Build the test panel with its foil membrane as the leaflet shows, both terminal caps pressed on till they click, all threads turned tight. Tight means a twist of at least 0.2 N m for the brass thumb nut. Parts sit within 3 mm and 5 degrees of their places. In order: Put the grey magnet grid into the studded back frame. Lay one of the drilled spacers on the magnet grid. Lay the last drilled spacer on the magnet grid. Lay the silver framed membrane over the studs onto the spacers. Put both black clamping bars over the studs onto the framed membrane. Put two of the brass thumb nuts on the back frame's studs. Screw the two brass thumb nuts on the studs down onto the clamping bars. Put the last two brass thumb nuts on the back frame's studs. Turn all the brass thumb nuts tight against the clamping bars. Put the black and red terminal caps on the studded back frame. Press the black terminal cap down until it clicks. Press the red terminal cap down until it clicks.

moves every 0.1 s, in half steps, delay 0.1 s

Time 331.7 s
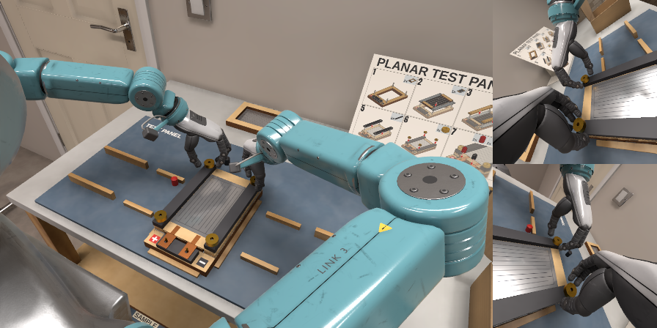C541 R504636389500600500474500597032t515523624i524570626m506570625e545566306 L475636403500600500401500484033t516477624i524430625m507430625e381577391

R500490500 L491470485500494500500
R497480501500498500500 L483468469500488500500
R489470506500492500500 L471480443500478500500
R476466514500484500500e488486512 L461492421499468502500
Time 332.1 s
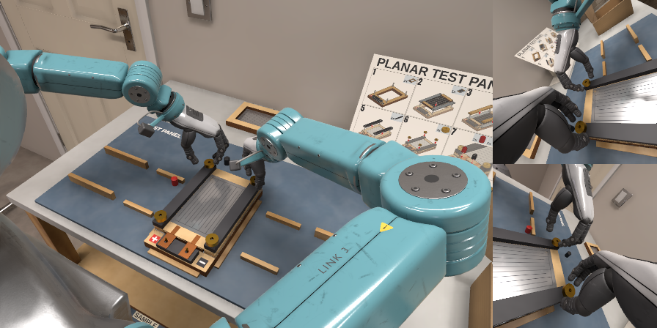C541 R503634389500600500474500596032t515523624i524570626m506570625e545566305 L474630400500600500402500480033t516477624i524430625m507430625e378573391

R451478526500466500500e475502531 L455498410500464500500
R428492538500450500500e459524552 L454500407498464499500
R415500543500442500500 L454500407498464499500
R414502545500442500500 L455502410497464501500
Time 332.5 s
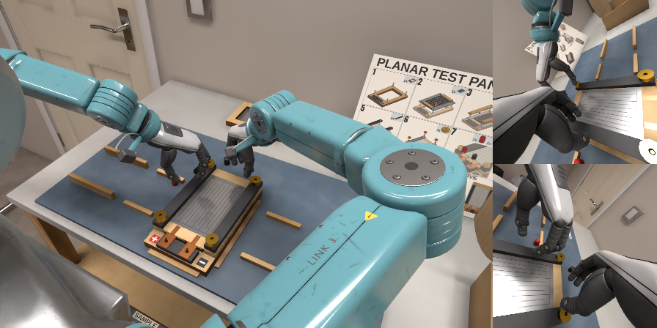C541 R492629395500600500448500585032t515523624i524570626m506570625e537569315 L464629380500600501411501455033t516477624i524430625m507430625e372570391

R423506540500448500500 L460504414499466502500
R437512533503456499500 L464510425499472502500e539502502
R463520519503472499500 L477520453500482500500
R486528507 L489530480
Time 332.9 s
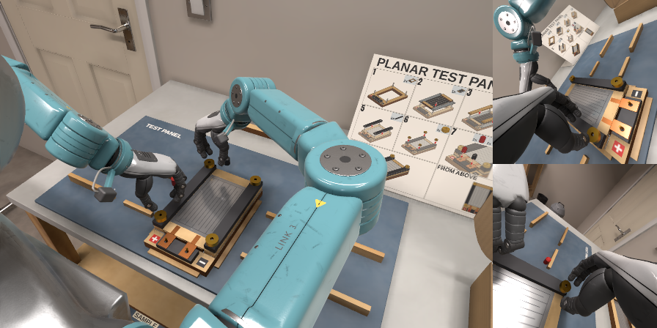C541 R478631402500600499424500565032t515523624i524570626m506570625e527576324 L456630365500600501422501438033t516477624i524430625m507430625e377571391

R499526502500498500500 L498528495497498501500
R502520501 L501520498
R502510501 L500512500
R500504500
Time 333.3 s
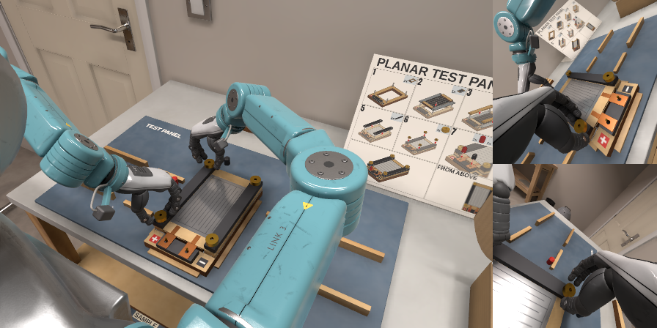C541 R476635403500600500420500561032t515523624i524570626m506570625e524580325 L455635362500600500424500435033t516477624i524430625m507430625e379574391

hold
hold
R501500498t500506500i500494500m500495500 Lt499496500i500506500m500505500
Rt500511500m500489500 L499500497t499490500i500511500m500510500
R503500499500502500500t500505500i500494500m500493500 L499500497500502500500t500489500i500505500m500510500
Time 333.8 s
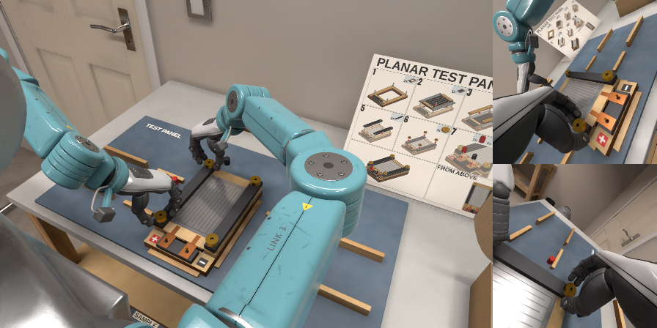C541 R476636403500600500420500561026t515526625i524567626m507567625e525580325 L455636362500600500424500435028t515475624i524433626m507432625e379575391

R502500501500506500500t500502500i500494500m500495500 L500500500500506500500t500497500i500506499m500505500
R502500501500512500500t501511496i499494498m499495497e506486496 L498500499500510500500t501497499m500503499
R501500498500516500500t502523492i498490496m499490495 L498500499500516500500t501484495i499510497m499508496
R501500498500522500500t504532486i497486494m499485492 L499500497500524500500t502473489i497515495m499513493
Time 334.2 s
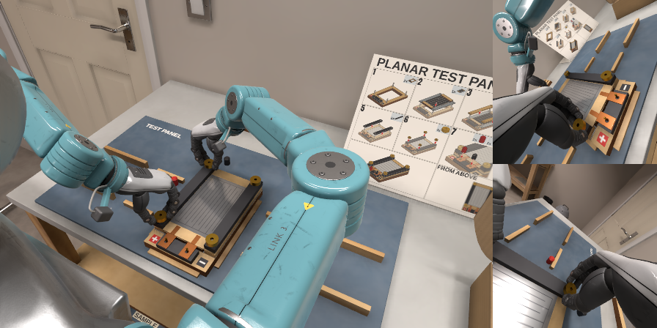C541 R476636403500600500424500565018t515530624i524562625m506563625e526578325 L455636362500600500421500439019t516470624i524437626m507436626e377574391

R500500500500528500500t504530488 L498500499500530500500t502471488i497516494m499515493
R500498500500530500500t503523492i498489497m500487495 L500500500500532500500t501471488i497517494m499516493
R500498500500530500500t504522492m500488495 L500500500500532500500e475484498
R502498501500530500500t505525490i498488496m499486494 L500500500500532500500i497518494m500514494
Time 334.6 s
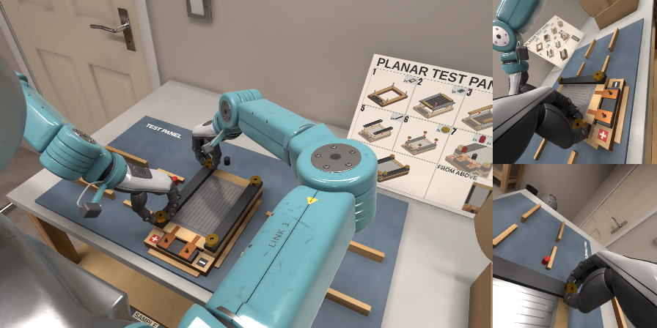C541 R476636403500600500436500577016t513532624i524561625m506563625e527574324 L455636362500600500411500454015t519468624i524438625m505438625e372574391

R502500501500530500500t507528488i497487495m499484493e493464501 L498500499500532500500t497472488
R502500501500530500500t508529488i497486495 L498500499500532500500
R502498501500530500500 L498500499500532500500
R502498501500532500500t510529488 L501500498500532500500t494473489i498519493
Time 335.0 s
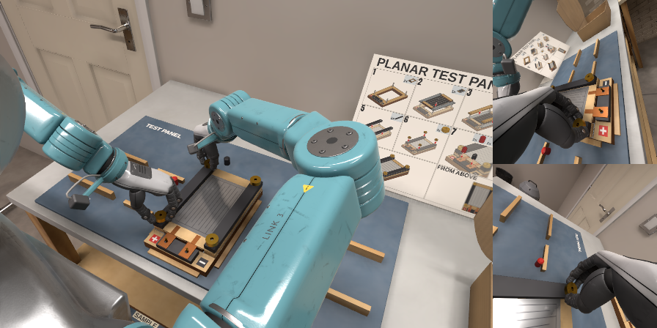C541 R476636402500600500453500588014t511533623i525561625m506563625e526568324 L455636362500600500403500475015t520468624i523437626m505439625e368571390

R502498501501532498500 L501500498499532502500
R502498501501532498500t511527489i496489495m499485493e489486504 L499500497499532502500t494474489i497517493m501512494
R504498502500530500500t512526490i496490496e497504503 L500500496500530500500t496476490i497516494m501511495
R504498502500520500500t513524490m499486493 L500500496500520500500t496477491m501510495
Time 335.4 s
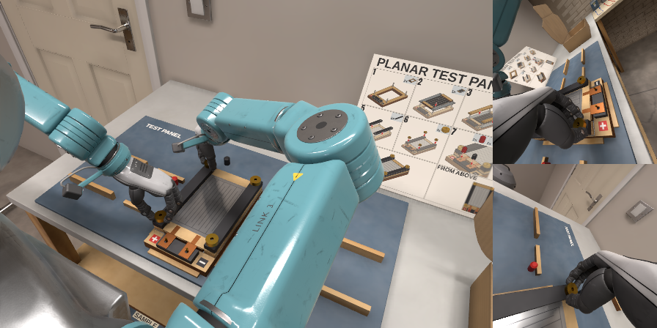C541 R476636402500600500476500597014t509532623i525560625m507563625e524564324 L454636363500600501400500500014t517468624i525437626m506440625e365568390

Rt514525491m499486494 Lt496477491
Rt514525490 Lt495477491i496515494m500509496
Rt514526489m499485493 L501500494
Lt495478491
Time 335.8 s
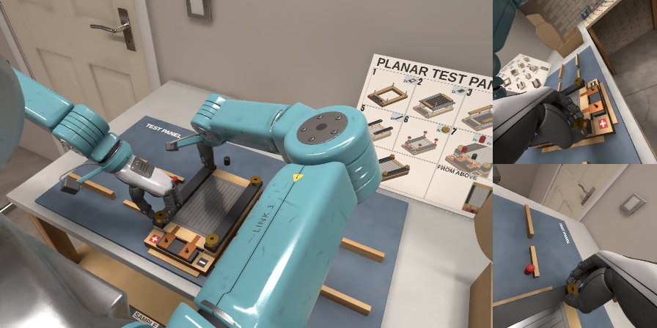C541 R476636402500600500481500598015t511532624i524560625m506564625e524564324 L455636363500600501400500505014t516468624i525438626m506440625e365568390

R505500502500508500500 L500500496497506501500
R504500502500520500500t512528489i497488496m499484493 L500500496498514499500t496476490i496516494
R504498502498528499500t512528488i497488495 L500500496500522500500t497475490i496517494m500510495
R504498502498532499500t513529488i497487495 L501500494500524500500t497474489
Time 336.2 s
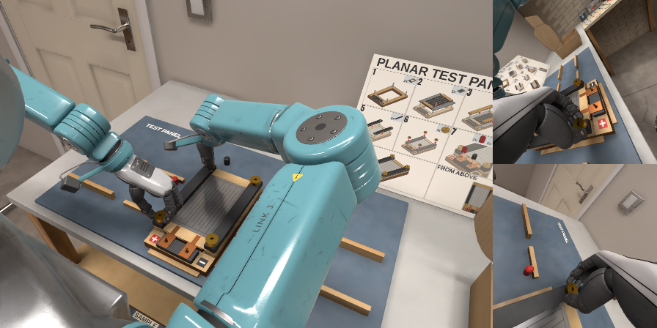C541 R476636402499600500488500599015t512532624i524560625m506564625e523564325 L455636363501600500401501511015t516468624i524437626m505440625e365567389

R506500501501532498500i497488495 L501500494499524502500i497518493m501511495
R504500500501532498500t513528488 L500498496499524502500
R504500500498532499500 L501500494500520500500
R504500500498532499500 L501500494500512500500
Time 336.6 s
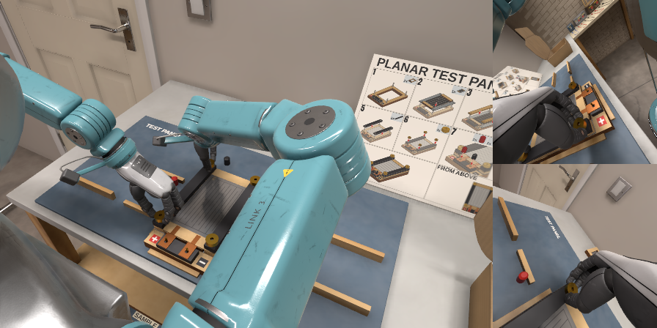C541 R476636403500600500506500600015t513532624i525560625m506564625e521563326 L455636363500600500403500525015t517468624i525437626m506440624e366566389

R506500501501526498500e482490507 Lt495474489m500509496
R509498500501516498500t500526489i497488496m499480491
Rt492514494m499487494
Rt491510496 Lt494475490
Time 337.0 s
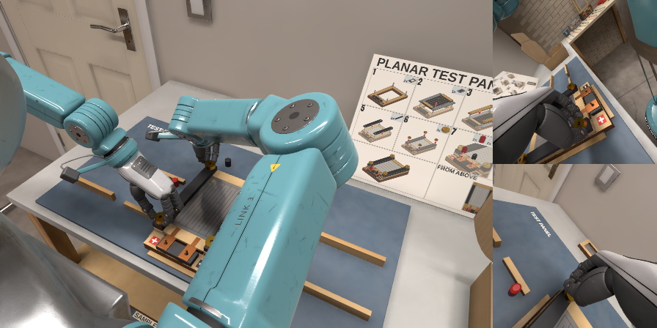C541 R476636403500600501523499597000t528551617i522555623m506556623e517562328 L455636362501600500404501530015t517468624i525437626m506440624e366566390

Rt491506498i500492498m500491497
Rt494503499i500493498m501493497 Lt496481493i497514495m500507497
R501496494t493496502i500498499m501498499 Lt498493498i499505499m500502499
R501490492t491483505i500508500m501507500 Lt500501500i500499500m500499500
R501480494t489474506i501514501m500513501 L498498499t500501500i500499500m500499500
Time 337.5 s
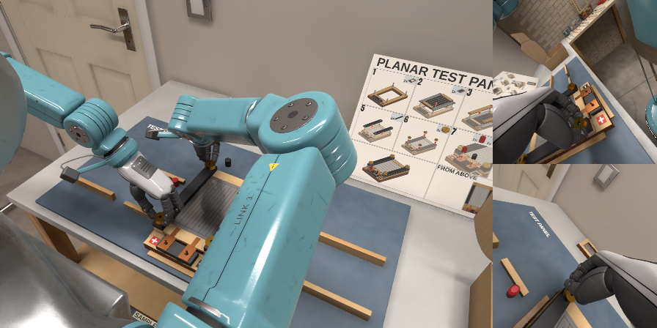C541 R476636404500600501523499597000t527551618i523556624m506557624e517562328 L455636362501600500404501530016t517468624i525436626m506440625e366566390

R502474495t489472506i501513501m500513501 L498494499t499502500i500499500m500498500
R499474497t491478503m500508501 L499486497t500502500i499499500m500498500
R498476499t497493501 L499476497t499506500i499495499m500494500
R498486499t499500500 L498474499t499506500i499494499m501492500
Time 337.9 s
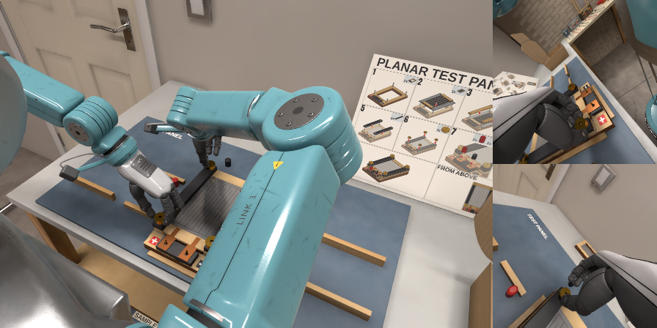C541 R476630403500600500524500597034t515521624i524570625m506571625e518559327 L455634362500600500405500530022t517471624i525433626m506436625e366565389

L502480501i499497499e499484497
R500500500 L502490501t499502500m500497500
hold
hold
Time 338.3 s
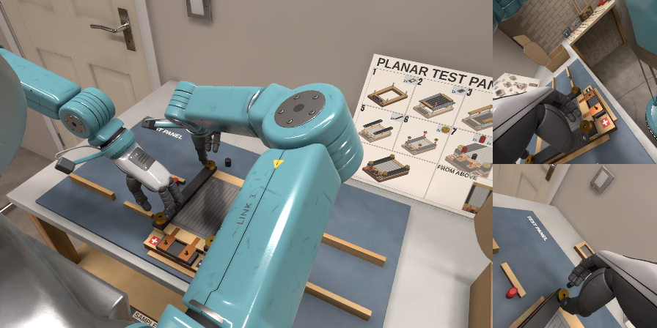C541 R476629403500600500523500597032t515523624i524570625m506571625e518558327 L455630362500600500405500530032t516476624i524429625m506429625e365563389

hold
R502510496500468500500 L500506496499474502500e502508501
R503520493500438500500 L501510494499446502500e501518503
R505516494500424500500 L504506495500432500500e506524505
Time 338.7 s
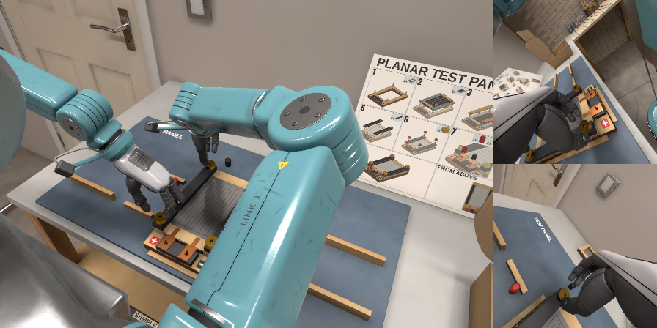C541 R477631402500600500502500600032t515523624i524570625m506571625e522560325 L454632361499600500401499512033t516477624i524429625m506429625e365564389

R501506498500422500500 L503502497501430498500
R499504502500422500500 L501504498500428500500
R501504503500424500500 L502504501501426498500
R502510501500430500500 L502508501501430498500e559516505
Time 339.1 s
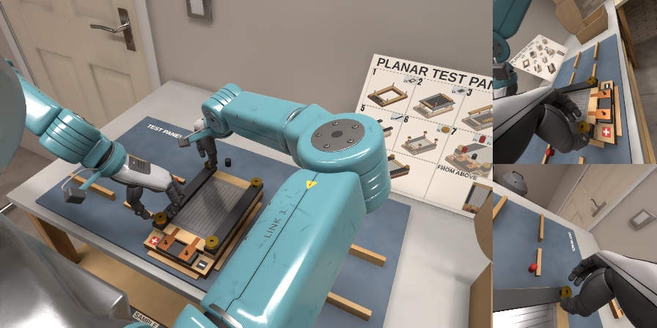C541 R477632402500600500450500587032t515523624i524570625m506571625e528568323 L455632361500600500407500462033t516477624i524429625m506429625e371569391

R501520498500442500500e498572504 L502516501501442498500e557516504
R498524499502458501500 L500522500500458500500e548518501
R500518500502478501500 L500516500500478500500
R500504500500492500500
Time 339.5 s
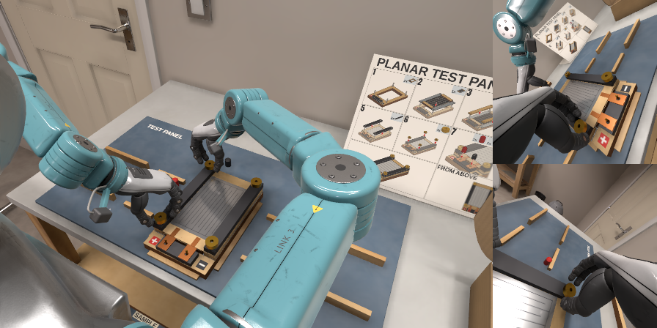C541 R477636402499600500426499567032t515523624i524570625m506571625e527580324 L455636361500600500424501435033t516477624i524429625m506429625e380573391

hold
hold
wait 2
R502500501501500498500t500504500i500497500m500496500 L498500499t499497500i500503500m500503500
Rt500510500i500491500m500491500 Lt499491500i500509500m500509500
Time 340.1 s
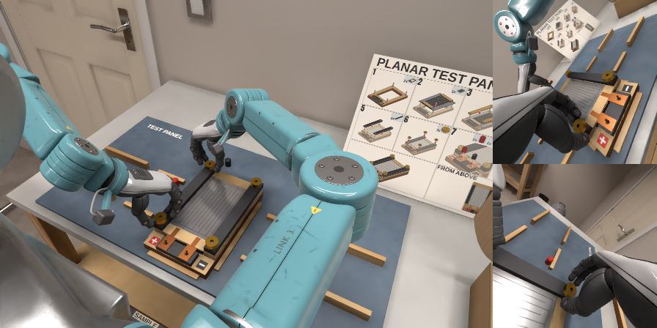C541 R477636402500600500425500567032t515523624i524570625m506571625e527580324 L455636361500600500424501435032t516477624i524429625m506429625e381573391

R502500501500502500500t500503500i500499500m500499500 L497502501499502502500
R500500500500506500500t501513497i499494499m500495498 L500502500499504502500t501493499i499503499m500503499
R500500500500510500500t503523492i498490497m499490496 L500500500500510500500t502483495i498507498m500507497
R500500500500516500500t504530487i498485495m499485494 L500500500500518500500t503472489i498512496m500512494
